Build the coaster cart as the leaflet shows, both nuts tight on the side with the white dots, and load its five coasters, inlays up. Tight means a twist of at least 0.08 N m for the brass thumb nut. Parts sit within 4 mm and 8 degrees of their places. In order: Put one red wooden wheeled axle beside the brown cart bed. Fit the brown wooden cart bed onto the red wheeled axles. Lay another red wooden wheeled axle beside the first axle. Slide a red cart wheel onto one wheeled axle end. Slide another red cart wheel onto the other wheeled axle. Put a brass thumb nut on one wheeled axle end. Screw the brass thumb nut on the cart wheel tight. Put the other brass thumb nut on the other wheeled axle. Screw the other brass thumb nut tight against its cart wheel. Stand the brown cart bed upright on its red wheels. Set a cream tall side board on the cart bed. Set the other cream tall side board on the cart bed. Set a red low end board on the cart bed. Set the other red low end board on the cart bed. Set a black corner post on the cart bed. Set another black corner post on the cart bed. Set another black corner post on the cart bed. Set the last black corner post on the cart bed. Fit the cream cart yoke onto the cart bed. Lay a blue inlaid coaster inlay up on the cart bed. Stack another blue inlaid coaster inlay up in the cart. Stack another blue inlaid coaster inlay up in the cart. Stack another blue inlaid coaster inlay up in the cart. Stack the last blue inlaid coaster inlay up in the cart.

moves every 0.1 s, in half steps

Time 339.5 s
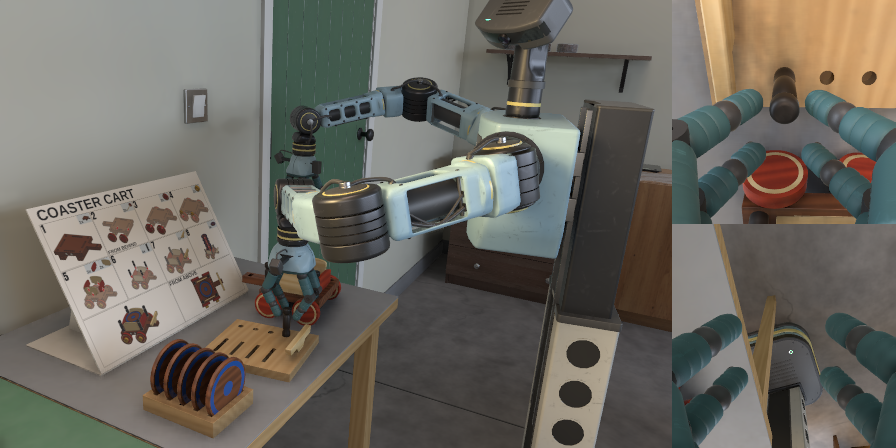C517 R482594604499600501554500584047t519468631i519532631m481531631r481469631e555524623 L485617497500600499404500528023t519520631i519480631m481481631r481519631e511552426

Lt500496500i500506500m500505500
Lt500494500i500506500m500505500r500495500
Lt500494500i500505500m500505500r500495500
Lt500495500i500504500m500505500r500495500
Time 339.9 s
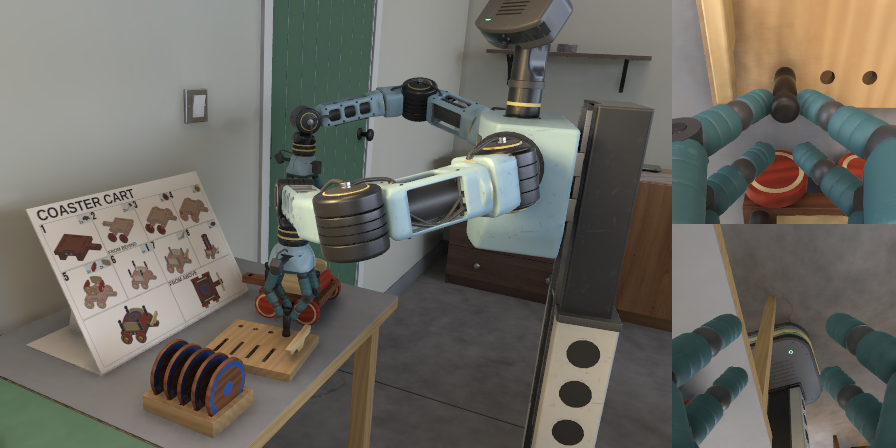C517 R482594604499600501554500584047t519468631i519532631m481531631r481469631e555524623 L486617497500600500404500528010t519513632i519487632m481487631r481513631e511552426

Lt500495497i500510496m500508497r500493497
Lt500485492i500525487m500521489r500480489
Lt500480488i500533479m500527482r500473483
Lt500482491i500529482m500520487r500479487
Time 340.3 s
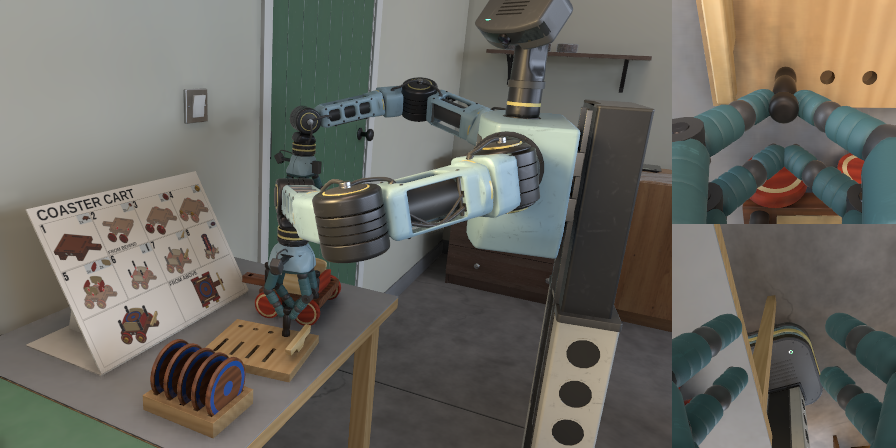C517 R482594604499600501554500584047t519468631i519532631m481531631r481469631e555524623 L486617497500600500404500528007t519511630i519489631m481495629r481506628e511552426

Lt500481491i500530482m500521487r500478487
Lt500480490i500532480m500523485r500476485
Li500533479m500524484r500475484
Lr500476484
L503490499r500476485
L503476499
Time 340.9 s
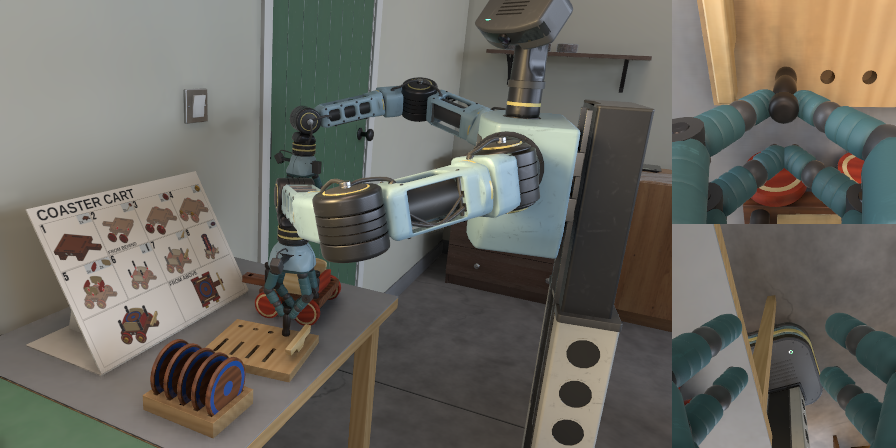C517 R482594604499600501554500584047t519468631i519532631m481531631r481469631e555524623 L486617497500600500404500528006t519511630i519489631m481495628r481505628e511552426

L504454505500502500500
L504436515500504500500
L509420533500512500500
L516408549500524500500i500532480m500523485r500477485
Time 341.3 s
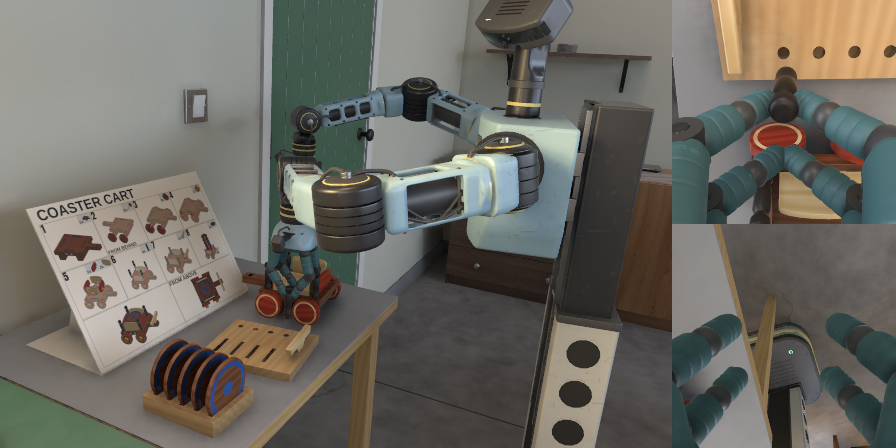C517 R482594604499600501554500584047t519468631i519532631m481531631r481469631e555524623 L486605501500600500405500532005t519511630i519489631m481495628r481505628e510549427

L521400562500534500500
L528398569500538500500e470460559
L532400574500538500500e469458568
L536402577500536500500e473456576
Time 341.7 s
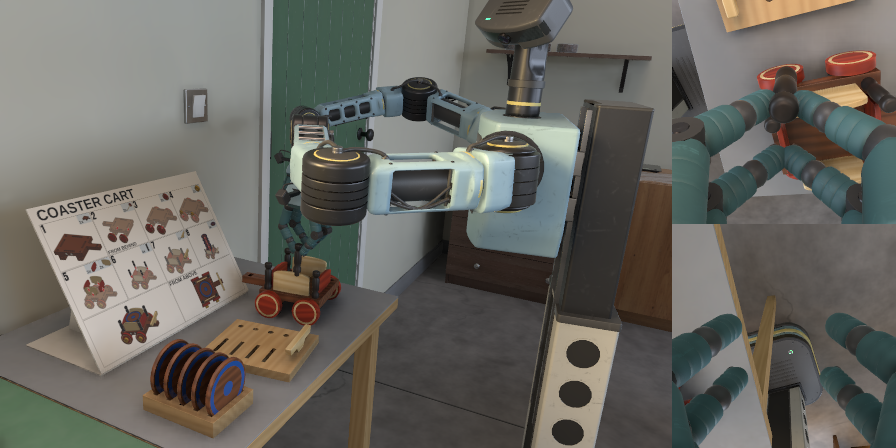C517 R482594604499600501554500584047t519468631i519532631m481531631r481469631e555524623 L490590511499600500413499550005t519511630i519489631m481495628r481505628e505542436

L539406579501536498500e477456581
L542410581501536498500e482456584
L549424585501536498500e487460592
L554440589500536500500e494452592
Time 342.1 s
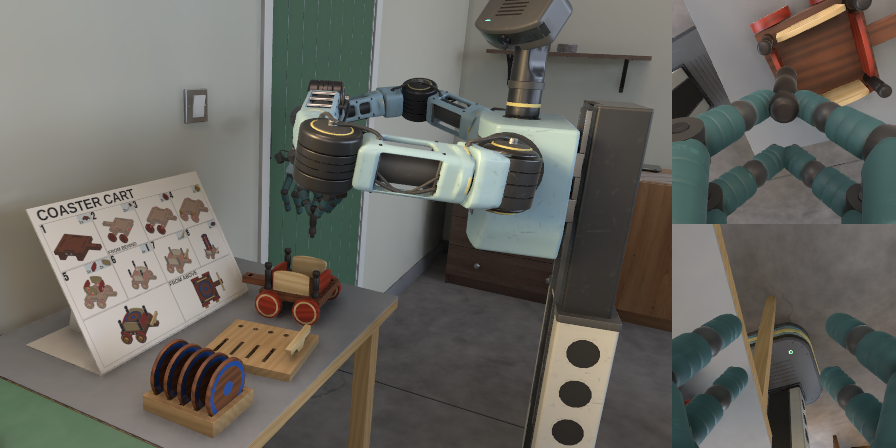C517 R482594604499600501554500584047t519468631i519532631m481531631r481469631e555524623 L497575525500600500426500567005t519511630i519489631m481495628r481505628e502535451

L553474586500536500500e498462585
L550514577500534500500
L541558561502532501500
L531592544503532499500
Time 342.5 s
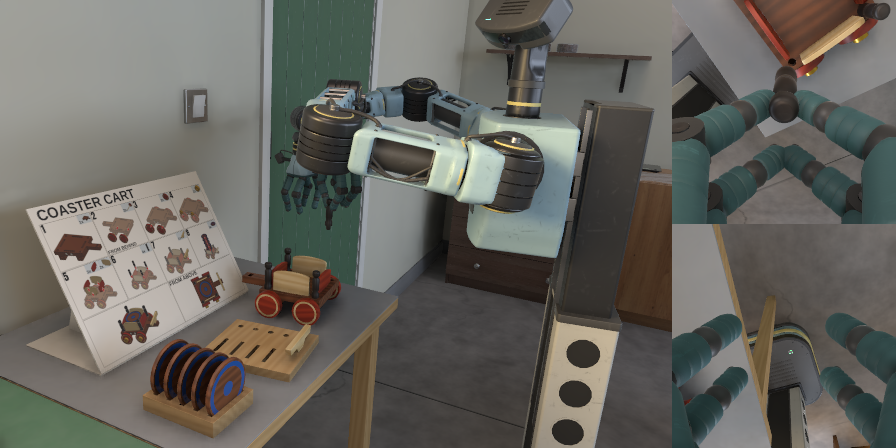C517 R482594605499600501554500584047t519468631i519532631m481531631r481469631e555524623 L506576541500600499444501583005t519511630i519489631m481495628r481505628e501531464

L521612526503526499500
L513620513503516499500
L508612506502508501500
L506594502
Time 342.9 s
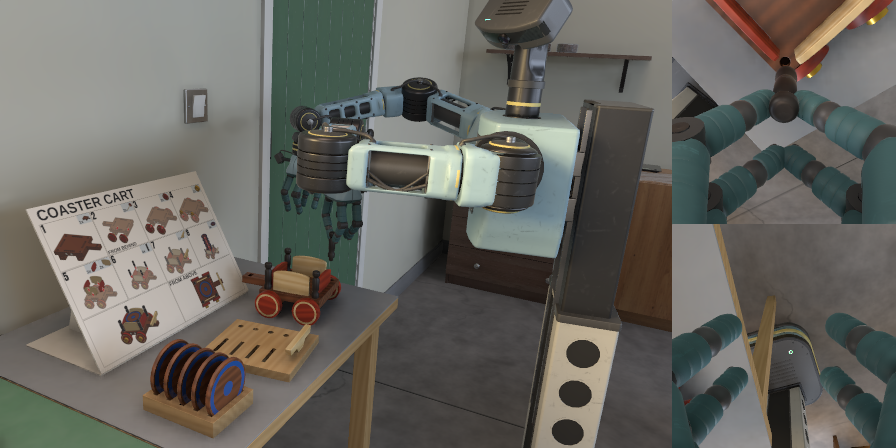C517 R482594605499600501554500584047t519468631i519532631m481531631r481469631e555524623 L508594544500600499452501588005t519511630i519489631m481495628r481505628e501540468

L504566498
L502536497
L502514497
hold
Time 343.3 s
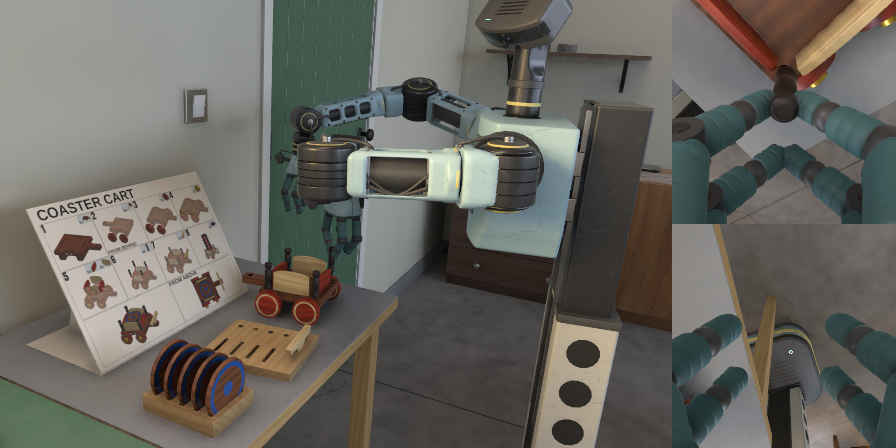C517 R482594605499600501554500584047t519468631i519532631m481531631r481469631e555524623 L508602544500600500452500588005t519511630i519489631m481495628r481505628e501544468

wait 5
L501500496
hold
hold
hold
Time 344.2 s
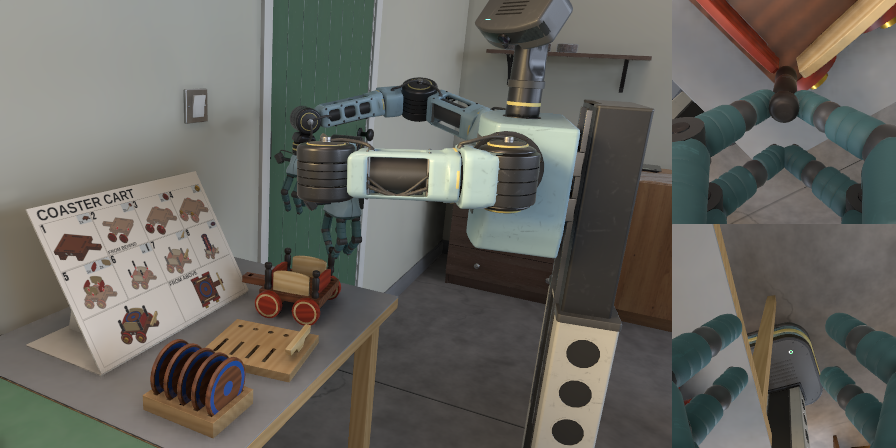C517 R482594605499600501554500584047t519468631i519532631m481531631r481469631e555524623 L508603543500600500452500588005t519511630i519489631m481495628r481505628e501544468

Lt500481491
L503500499
L504508501499500497500
L505516503498500496500
L503518502
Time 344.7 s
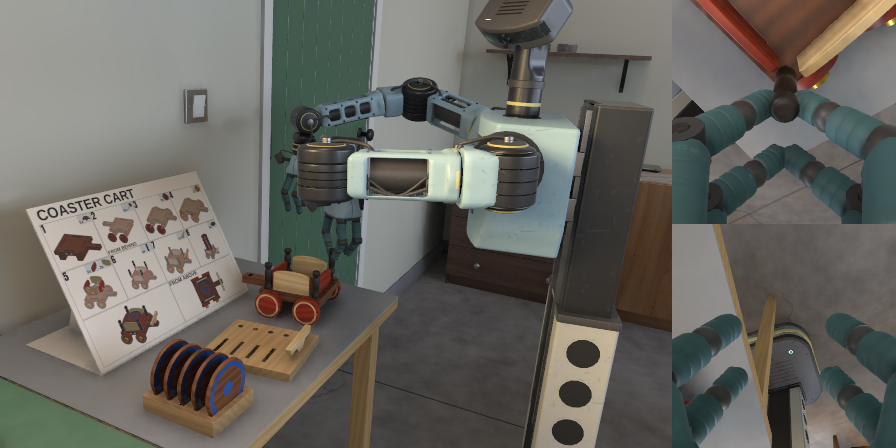C517 R482594605499600501554500584047t519468631i519532631m481531631r481469631e555524623 L508604544501600499452501588005t519511630i519490631m481495628r481505628e501544468

L503516499
hold
hold
Lt500481491i500531480m500522486r500478486
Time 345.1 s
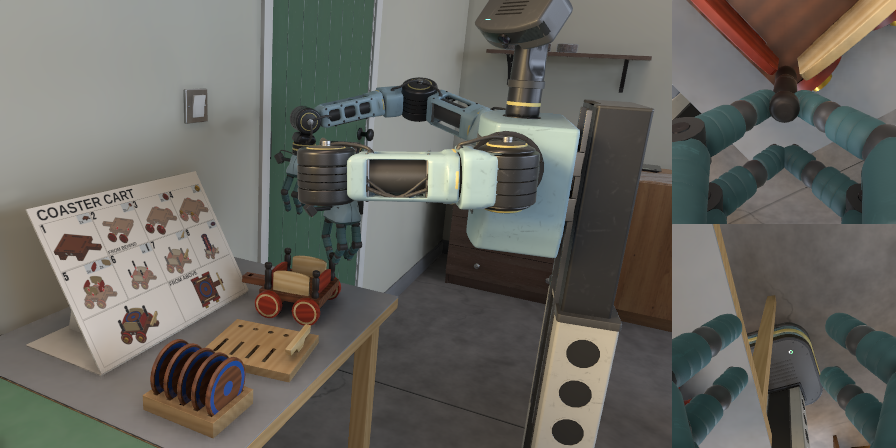C517 R482594605499600501554500584047t519468631i519532631m481531631r481469631e555524623 L508606544502600499452502588005t519511630i519490631m481495628r481505628e501545469

L501500498
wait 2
L503506499
L503510499t500486493i500524486m500517490r500483490
L501510498t500495498i500509496m500506497r500494497
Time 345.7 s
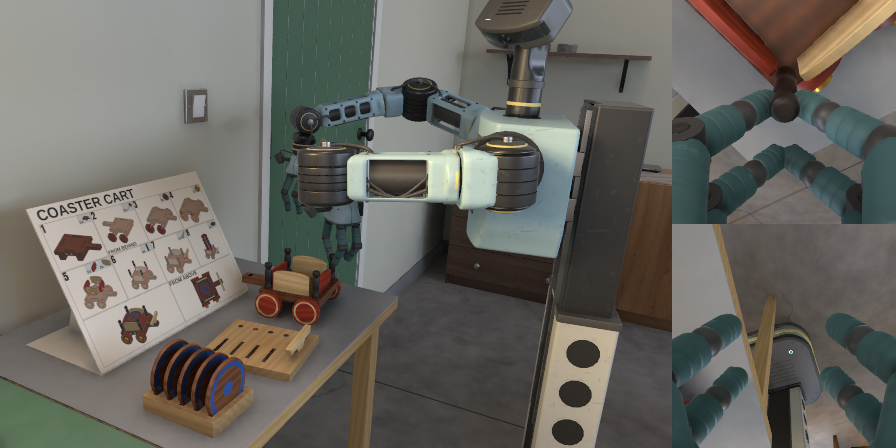C517 R482594605499600501554500584047t519468631i519532631m481531631r481469631e555524623 L509607544502600499452502588005t519511630i519489631m481495628r481506628e501546469

Lt500501500i500499500m500499500r500501500
Lt500503500i500497500m500497500r500503500
L502500497t500505500i500495500m500495500r500505500
Lt500508500i500492499m500490501r500509501
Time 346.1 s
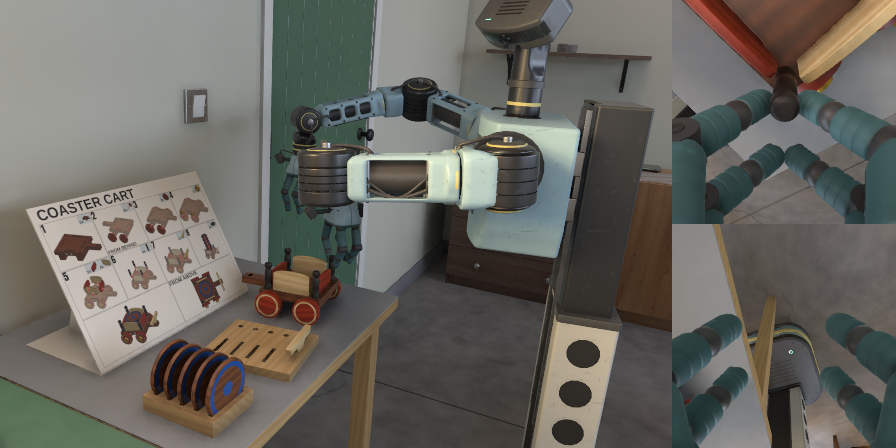C517 R482594605499600501554500584047t519468631i519532631m481531631r481469631e555524623 L508608544502600499452502588012t519515630i519486631m481492629r481509629e501546469

Li500493500m500490502r500510502
Lt500503500i500496500m500491502r500508502
hold
Lr500503501
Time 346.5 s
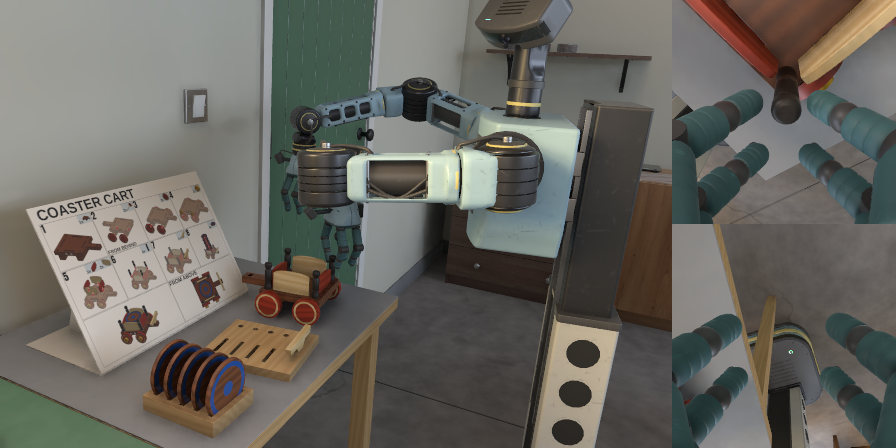C517 R482594605499600501554500584047t519468631i519532631m481531631r481469631e555524623 L509608544502600499452502588024t519520631i519480631m481482631r481518631e501546469

hold
Lm500499500
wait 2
L501476498
L501454496t500501500i500499500m500499500r500501500
L496444481500494500500
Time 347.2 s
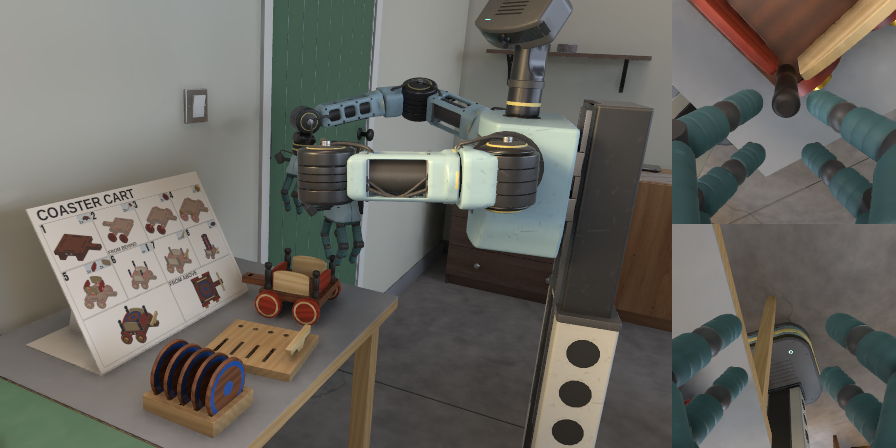C517 R482594605499600501554500584047t519468631i519532631m481531631r481469631e555524623 L508606544501600499452502588024t519520631i519480631m481480631r481519631e501545469

L492450458500488500500r500501500
L481464427500478500500r500501500
L474476401500470500500
L468488385500464500500
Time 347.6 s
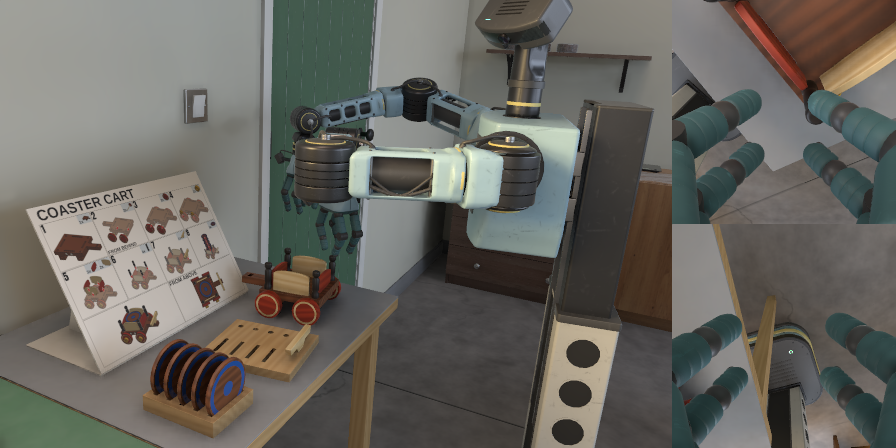C517 R482594605499600501554500584047t519468631i519532631m481531631r481469631e555524623 L506598536501600499445501584026t519521631i519479631m481480631r481520631e501542458

L468496378500462500500i500501500r500499500
L468502378500460500500t500497500i500506499m500505499r500494499
L468508378497460501500t500501500i500501500m500499500r500499500
L468512378497460501500t500497500i500505499m500505499r500495499
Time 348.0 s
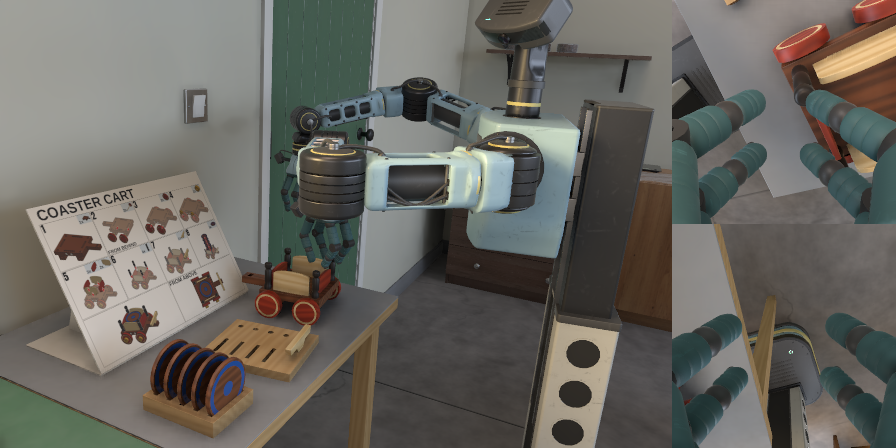C517 R482594604499600501554500584047t519468631i519532631m481531631r481469631e555524623 L500597513501600501425500567021t519520631i519482631m481482630r481518631e505542437

L468518378497462501500t500500501i500498501m500498501r500502501
L469526381498462499500
L469536384498462499500
L473550393499460502500i500498500r500502500e558504428
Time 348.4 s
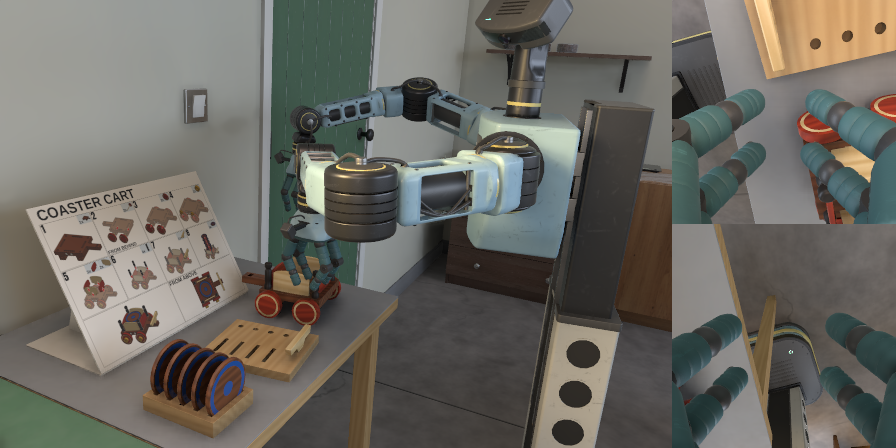C517 R482594604499600501554500584047t519468631i519532631m481531631r481469631e555524623 L494601493501600501412500548023t519520631i519481631m481480631r481519631e515543419

L477560408499462502500e550506442
L484562437499470502500
L491558463497480501500
L498538484497490501500
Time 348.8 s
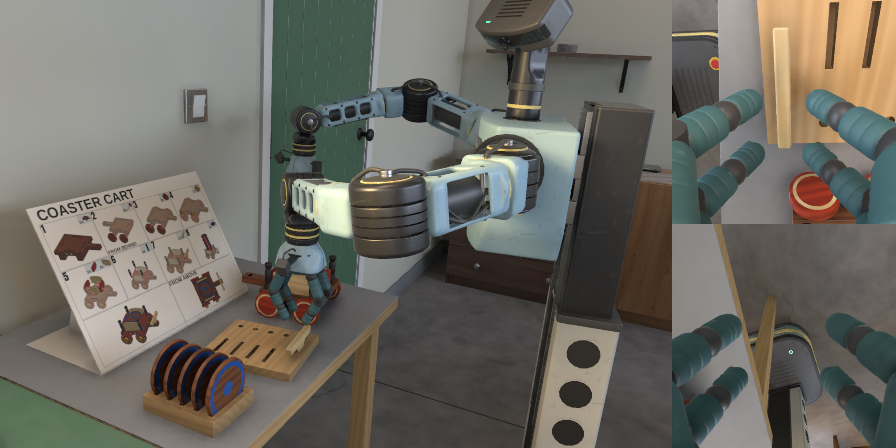C517 R482594604499600501554500584047t519468631i519532631m481531631r481469631e555525623 L491611481500600501405500531024t519520632i519480631m481480631r481520631e522545411

L502520494
hold
L503500499
hold
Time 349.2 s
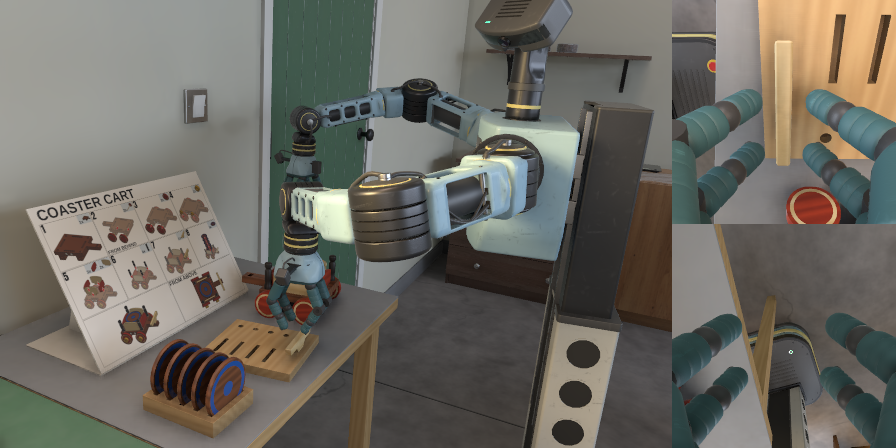C517 R482594604499600501554500584047t519468631i519532631m481531631r481469631e555524623 L490615479500600500404500529024t519520632i519480631m481480631r481520631e522546411

hold
hold
L502498501
L502498504
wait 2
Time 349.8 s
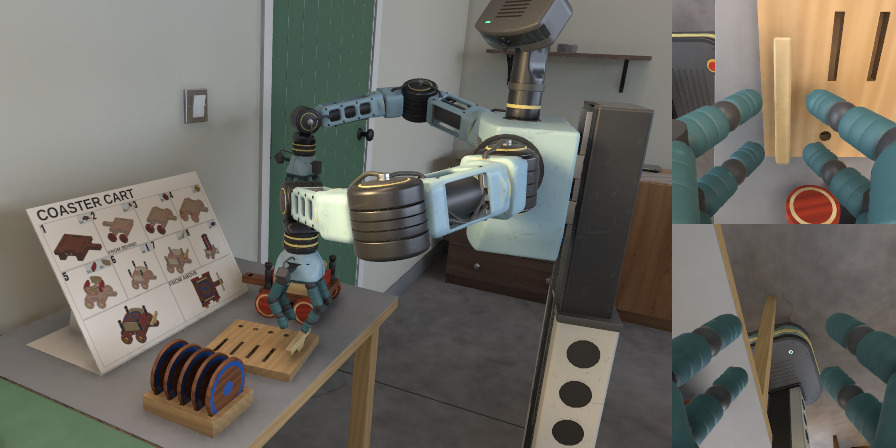C517 R482594604499600501554500584047t519468631i519532631m481531631r481469631e555524623 L490615480500600500404500529024t519520632i519480631m481480631r481520631e522546411

hold
L504518501
L506534502
L505544503
L503542502
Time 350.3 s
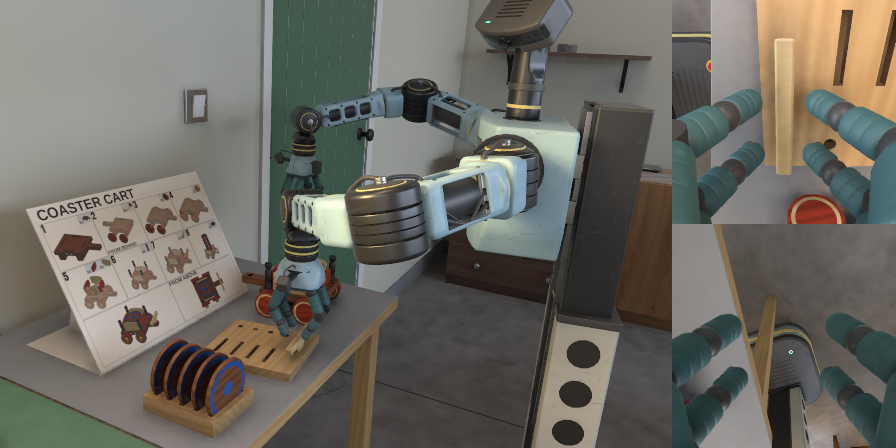C517 R482594604499600501554500584047t519468631i519532631m481531631r481469631e555524623 L491619480500600500404500529024t519520632i519480631m481480631r481520631e521547412

L502530501
L503516499
L503506499
hold
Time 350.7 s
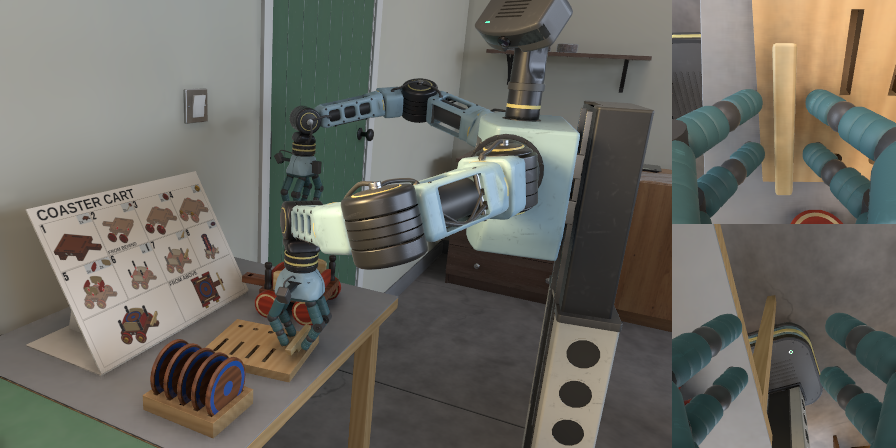C517 R482594604499600501554500584047t519468631i519532631m481531631r481469631e555524623 L491623480500600500404501529024t519520632i519480631m481480631r481520631e521549413

hold
Lt500494500i500505500m500506500r500495500
hold
Lt500494500i500505500r500495500
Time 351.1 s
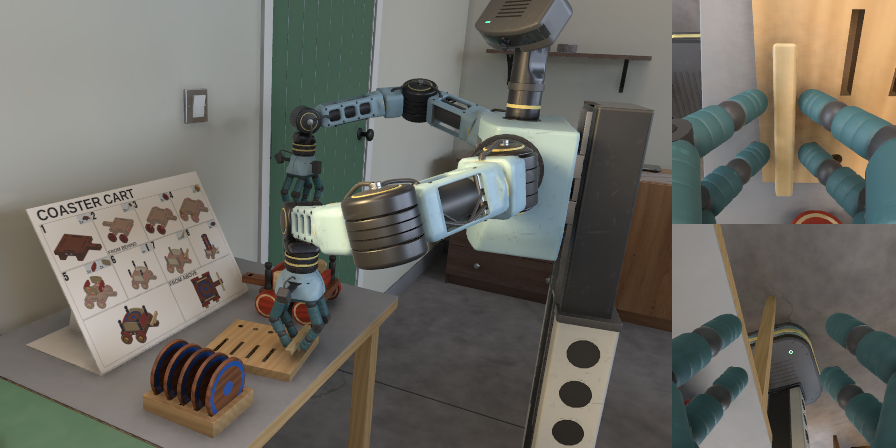C517 R482594604499600501554500584047t519468631i519532631m481531631r481469631e555525623 L491623480500600500404500529017t519516632i519483631m481483631r481517631e521549413

Lt500494500i500505500m500506500r500495500
Lt500494500i500505500m500506500r500495500
Lt500494500i500505500m500506500r500495500
Lt500497499i500502499m500502499r500498499
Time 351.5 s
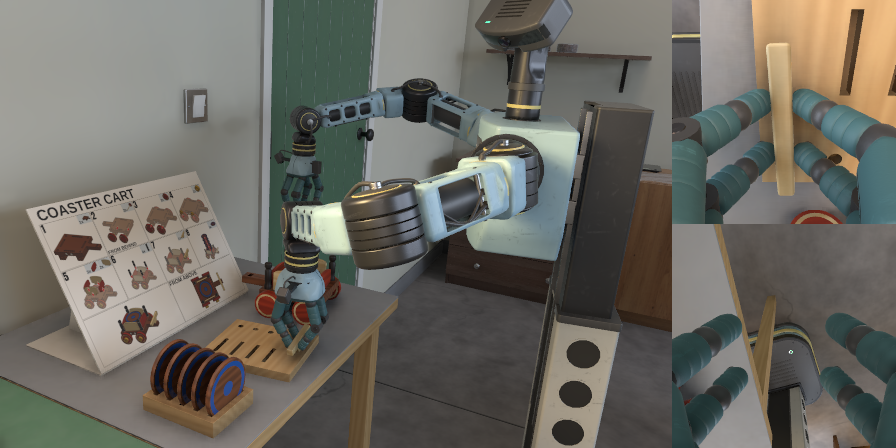C517 R482594604499600501554500584047t519468631i519532631m481531631r481469631e555524623 L491623480500600500404500529009t519511632i519486632m481488632r481513632e521549413

Lt500487493i500519491m500518491r500482491
Lt500477486i500533479m500533478r500467479
Lt500472481i500542469m500541469r500460470
Li500541469m500540469
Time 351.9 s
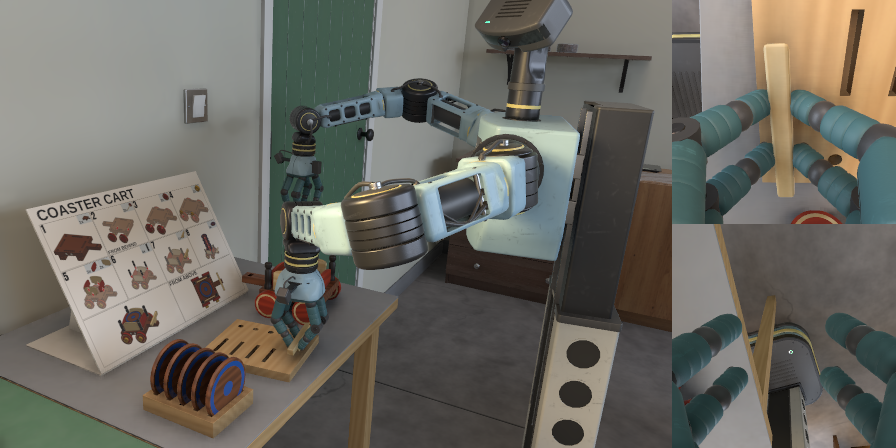C517 R482594604499600501554500584047t519468631i519532631m481531631r481469631e555525623 L491623480500600500404500529005t519508630i519487631m481489631r481511630e521549413

Lr500462471
L502496501t500474483
L502482501
L501466503
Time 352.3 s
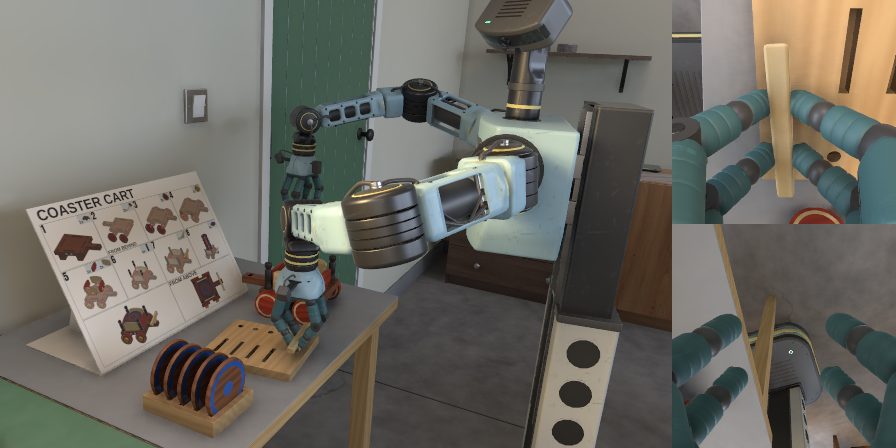C517 R482594604499600501554500584047t519468631i519532631m481531631r481469631e555524623 L491623480500600500404500529005t519508630i519487631m481489631r481511630e521548413

L494450516
L486440532
L472432556
L462432575
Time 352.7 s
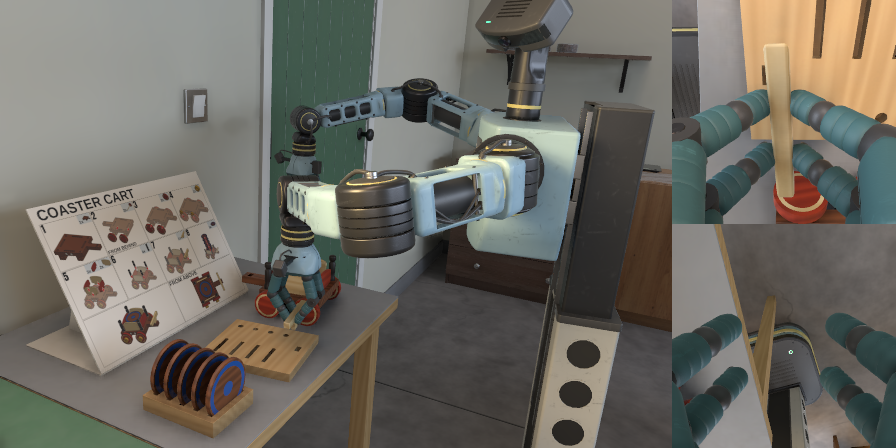C517 R482594604499600501554500584047t519468631i519532631m481531631r481469631e555525623 L487612487500600500404500529005t519508630i519487631m481489631r481511630e518546415

L453432592
L452436598
L451440602
L451444602
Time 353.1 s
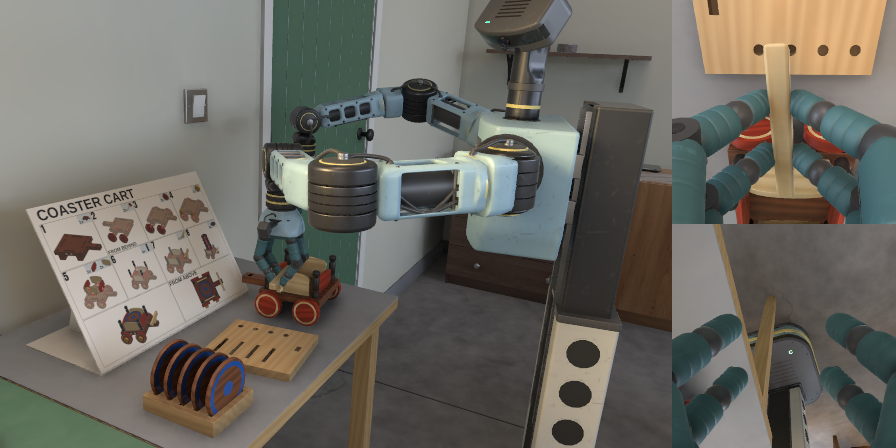C517 R482594604499600501554500584047t519468631i519532631m481531631r481469631e555524623 L480602501501600499404501529005t519508630i519487631m481489631r481511630e508543430

L450450604
L447456604
L445466608501502503500
L446476610
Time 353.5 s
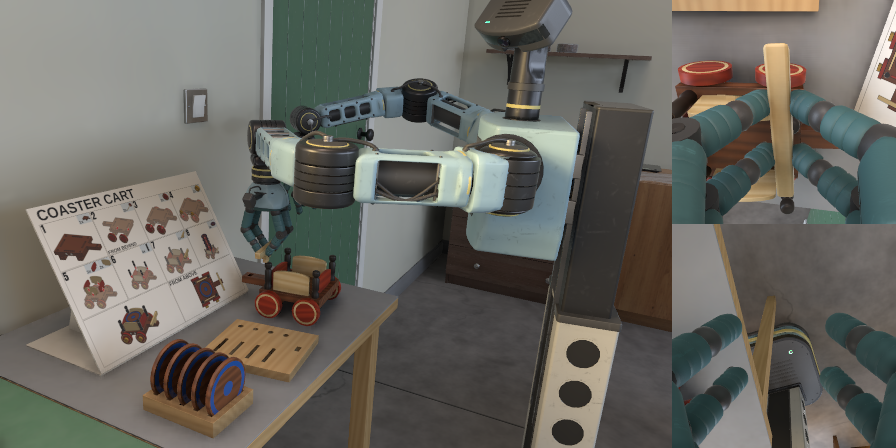C517 R482594604499600501554500584047t519468631i519532631m481531631r481469631e555524623 L469594522501600499404502529005t519508630i519487631m481489631r481511630e501541450

L447498609
L450520601
L457552582
L467574560502502504500t499475484i500541468m500540468r500462472
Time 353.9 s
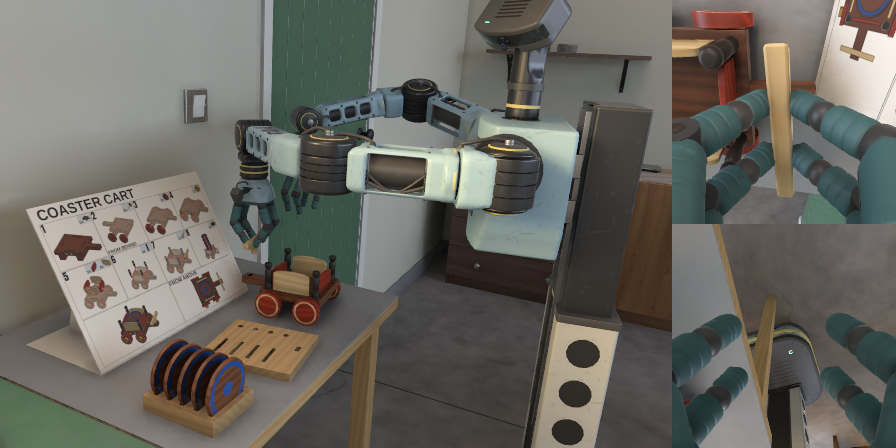C517 R482594605499600501554500584047t519468631i519532631m481531631r481469631e555524623 L461598539502600499404502530005t519508630i519487631m481489631r481511630e502542473

L482580534
L490572515
L496546502
L499524497
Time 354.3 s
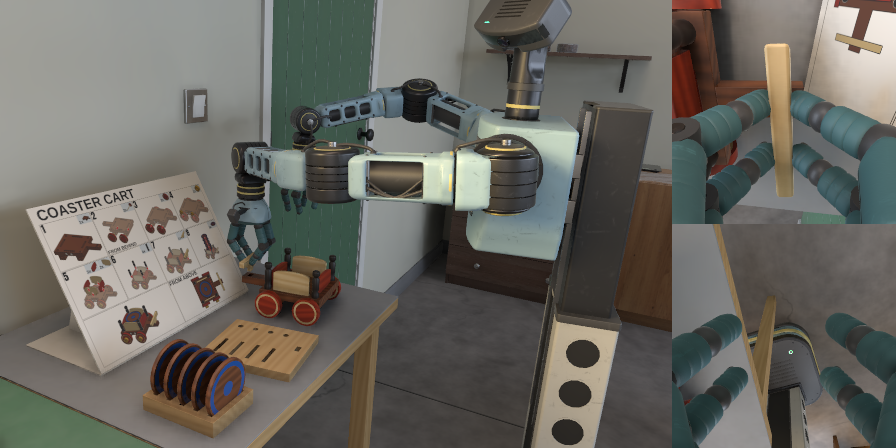C517 R482594605499600501554500584047t519468631i519532631m481531631r481469631e555524623 L459609542501600499405501530005t518509630i519487631m481489631r481511630e504547481

hold
hold
hold
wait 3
L503498495
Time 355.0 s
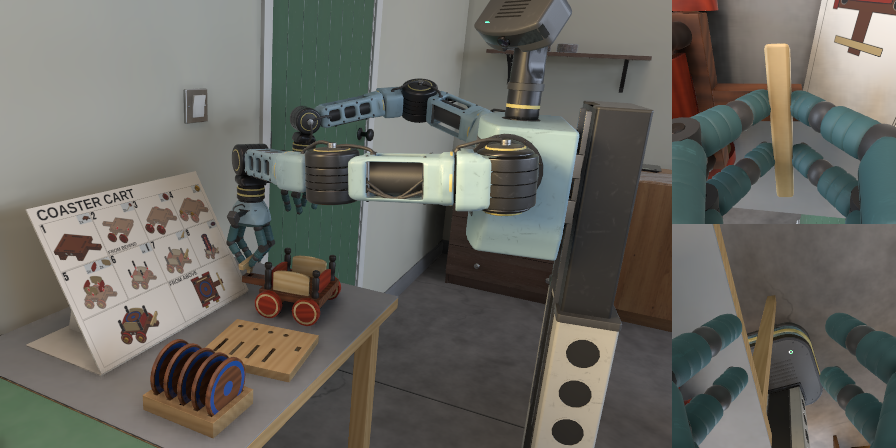C517 R482594605499600501554500584047t519468631i519532631m481531631r481469631e555524623 L458610542500600500405500530005t518509630i519487631m481489631r481511630e504548480

hold
hold
hold
L503506499499504497500
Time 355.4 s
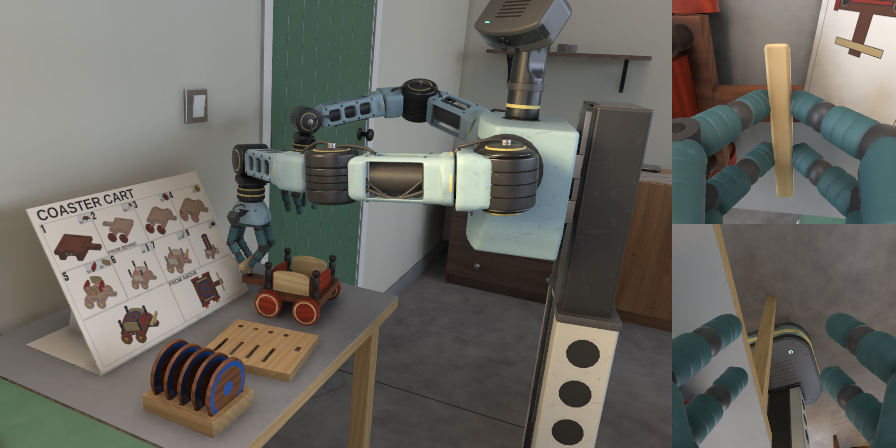C517 R482594605499600501554500584047t519468631i519532631m481531631r481469631e555524623 L458610542500600500405500530005t518509630i519487631m481489631r481511630e503548480

L502512501499508494500
L504516501499508494500
L503514499
L504508498t500475485
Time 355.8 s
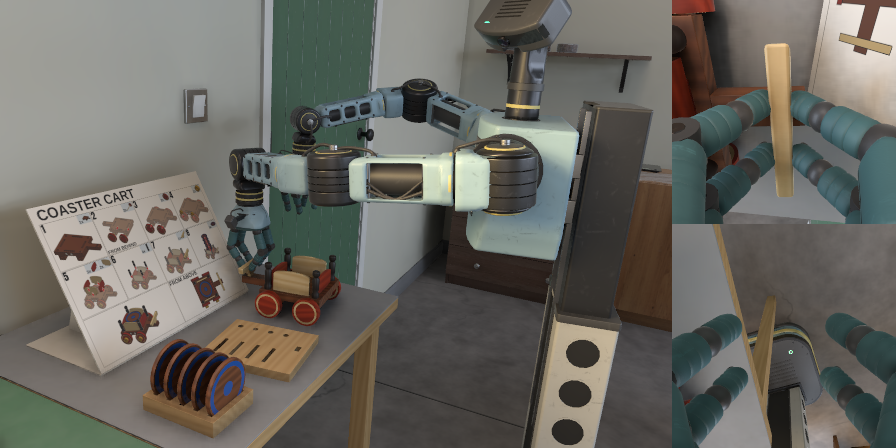C517 R482594605499600501554500584047t519468631i519532631m481531631r481469631e555524623 L459613542503600499406503534005t518509630i519487631m481489631r481511630e504549483

hold
L502500497
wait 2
L502502497
L502506497t500481490i500534478m500533478r500470481
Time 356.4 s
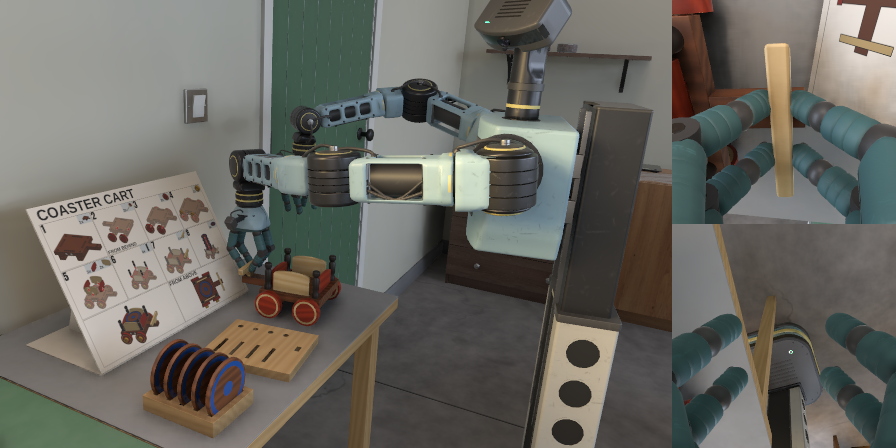C517 R482594605499600501554500584047t519468631i519532631m481531631r481469631e555524623 L459613542503600499406503534005t519509630i519487631m481489631r481511630e504549483

Lt500493497i500513494m500512494r500489495
Lt500501500i500499500m500499500r500501500
L504500498t500503500i500497500m500497500r500503500
Lt500505500i500495500m500495500r500505500
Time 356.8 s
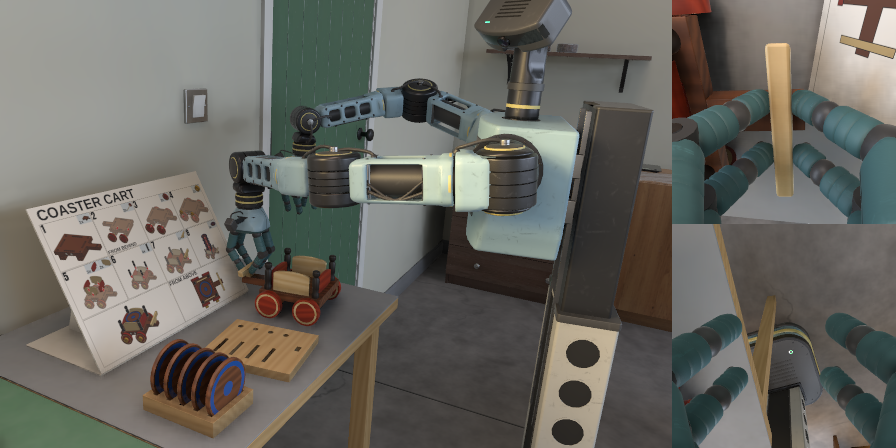C517 R482594605499600501554500584047t519468631i519532631m481531631r481469631e555524623 L459614542503600499406503534010t519511631i519485631m481487631r481513631e505550483

Lt500508500i500493500m500493500r500507500
Lt500507500i500495500
Li500499500m500497500r500503501
hold
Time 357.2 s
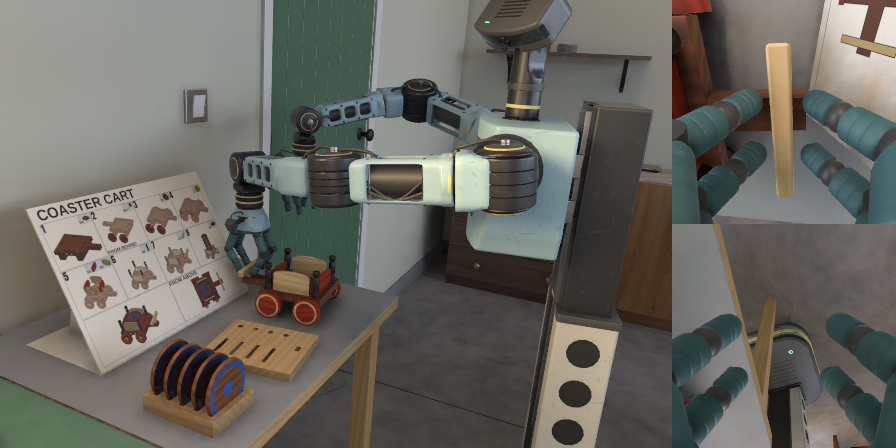C517 R482594605499600501554500584047t519468631i519532631m481531631r481469631e555524623 L459614542503600499406503534022t519519630i519480631m481481631r481519631e505550483

hold
L502474497t500500501
L502452494500502500500t500501501i500499500m500499500r500501500
L498442477500506500500i500499500
L496450456500514500500
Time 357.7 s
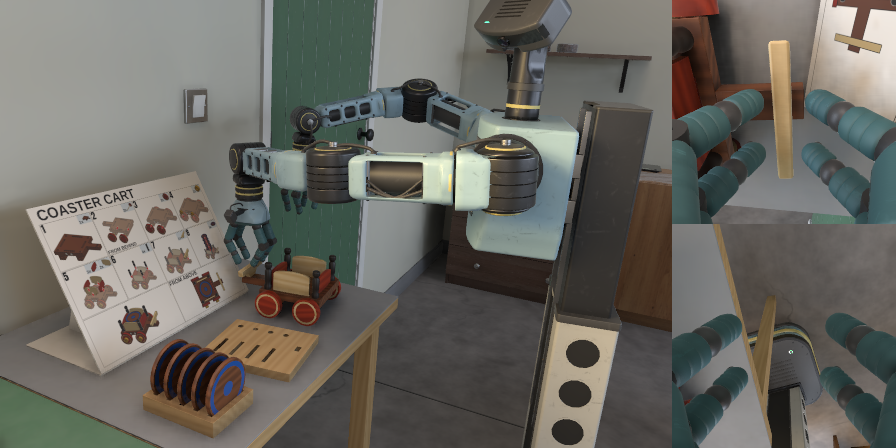C517 R482594605499600501554500584047t519468631i519532631m481531631r481469631e555524623 L458608541503600499406503535023t519520631i519480631m481480631r481520631e504547481

L490464436500526500500
L487474422500538500500
L486482413500544500500
L485484411500546500500t500503500i500497500m500497500r500503500
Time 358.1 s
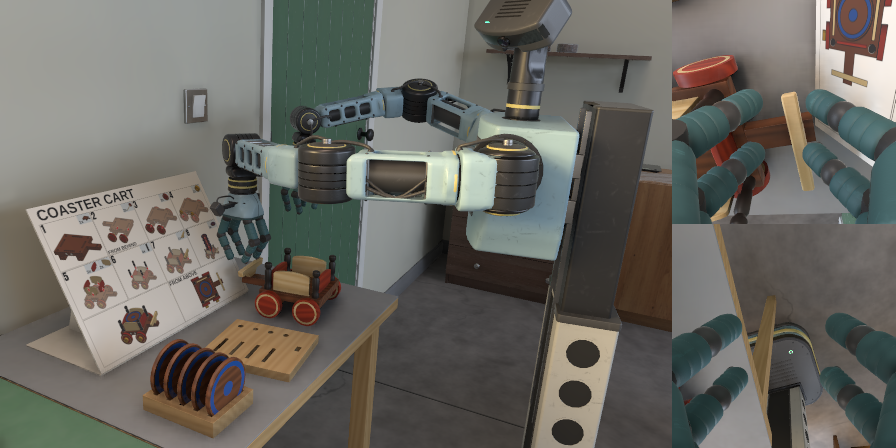C517 R482594605499600501554500584047t519468631i519532631m481531631r481469631e555524623 L456603531502600499413502549024t519520631i519480631m481480631r481520631e501544468

L484486408500546500500
L486488406501546498500t500505500i500495500m500495500r500505500
L484490405501546498500t500506500i500494500m500494500r500506500
L484492405500546500500e507488432
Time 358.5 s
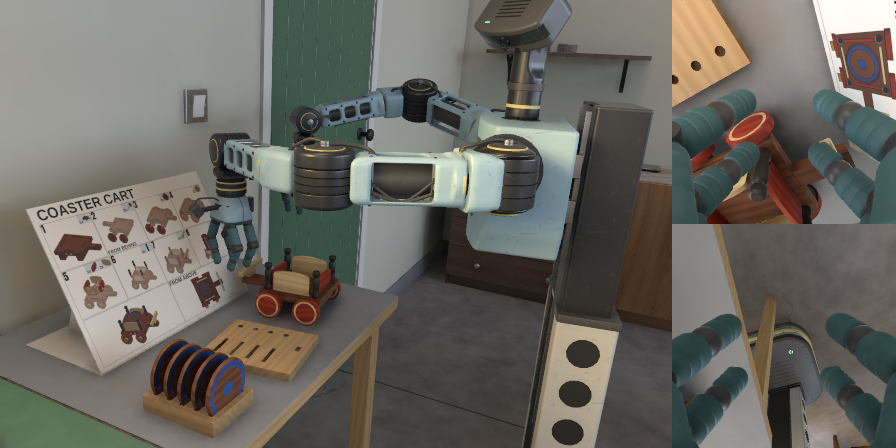C517 R482594604499600501554500584047t519468631i519532631m481531631r481469631e555524623 L453601514501600499433502574033t519525632i519475631m481475631r481525631e501543455

L484492405500546500500t500508500i500491500m500491500r500509500
L484492405500546500500t500504500i500495500m500495500r500505500
L484492405500546500500t500510500i500490500m500490500r500510500
L485492403500546500500t500504500i500495500m500495500r500505500
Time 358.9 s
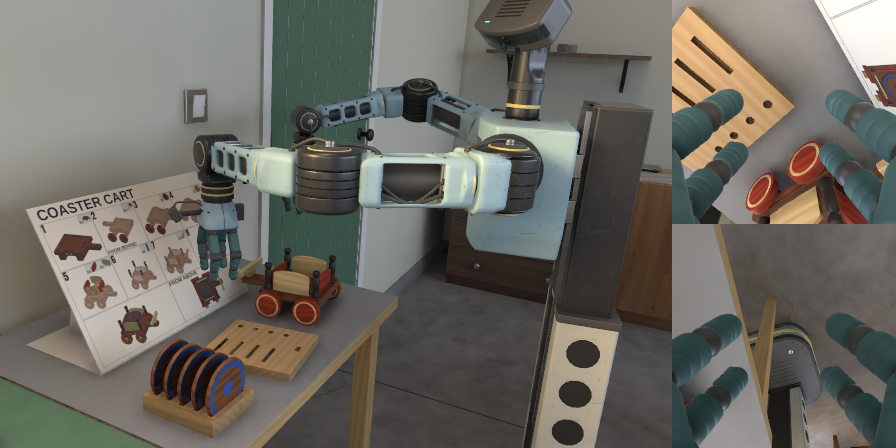C517 R482594604499600501554500584047t519468631i519532631m481531631r481469631e555524623 L450600497501600499456501590048t519533632i519468631m481468631r481532631e503542443

L485494403500546500500t500511500i500488500m500488500r500511500
L484494405500544500500t500505500i500495500m500495500r500505500
L484496405500544500500t500512500i500488500m500488500r500512500
L484496405500546500500t500505500i500494500m500494500r500506500
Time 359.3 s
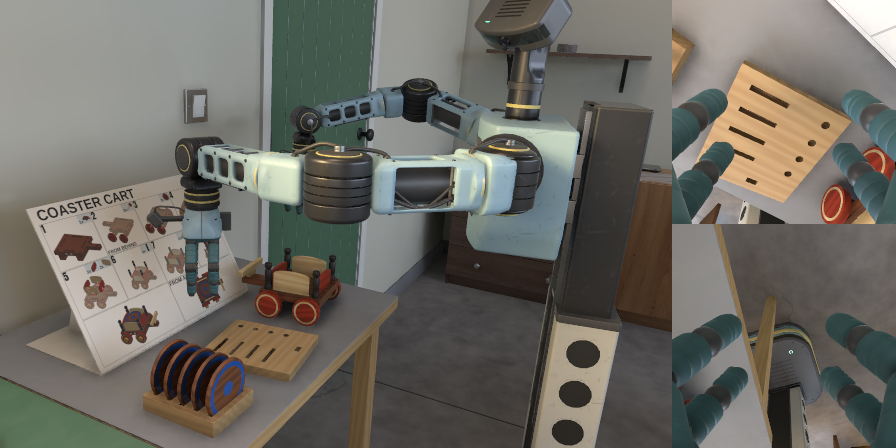C517 R482594604499600501554500584047t519468631i519532631m481531631r481469631e555524623 L447599481500600499482501598067t519542632i519459631m481459632r481541632e507542433

L484498405500546500500t500511499i500487499m500487499r500513499
L483498407500546500500t500506499i500493499m500493499r500507499
L483498410500546500500t500511500i500488500m500488500r500512500
L485498411500546500500t500505500i500494500m500494500r500506500
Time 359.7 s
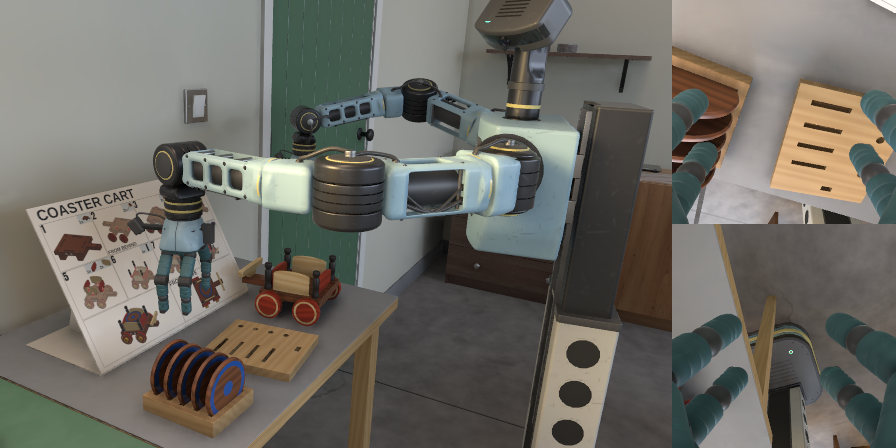C517 R482594604499600501554500584047t519468631i519532631m481531631r481469631e555524623 L443599464500600500509500600089t519553631i519448631m481448631r481552631e510542426

L486502413500546500500t500506500i500493500m500493500r500507500
L486504416500544500500
L488510427499538502500
L491514438499532502500i500499500m500499500
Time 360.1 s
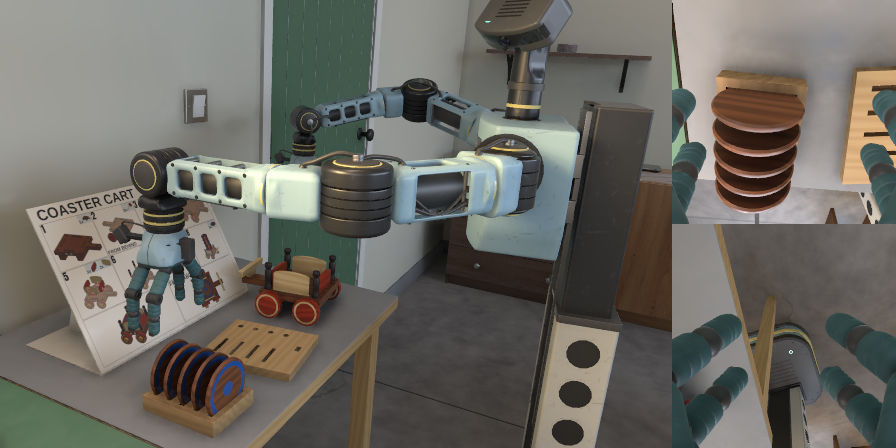C517 R482594604499600501554500584047t519468631i519532631m481531631r481469631e555524623 L441599451501600500533500595101t519558631i519442631m481441631r481558631e512542422

L496512463
L499506483
L502500497500502500500
L503498499
